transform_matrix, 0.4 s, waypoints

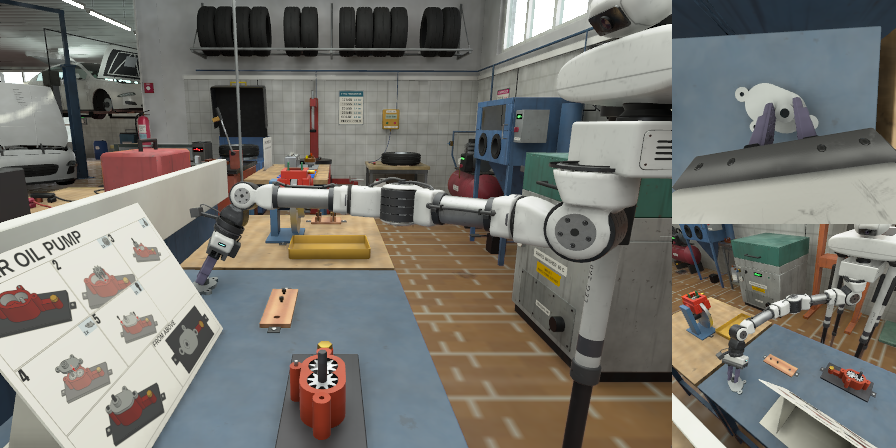R 1005 -201 26, 48 15 -86, 30 -96 0, 25. Base. Camera 605 741 383, 8 -97 -23, -100 -8 0
matrix: 0.826 0.297 0.479 1.005 0.254 -0.955 0.153 -0.201 0.503 -0.004 -0.864 0.026; gripper: 0.025
base: 0.000 0.000 0.000

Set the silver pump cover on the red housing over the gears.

matrix: 0.622 0.697 0.358 0.970 0.599 -0.717 0.357 -0.194 0.505 -0.007 -0.863 0.092; gripper: 0.017
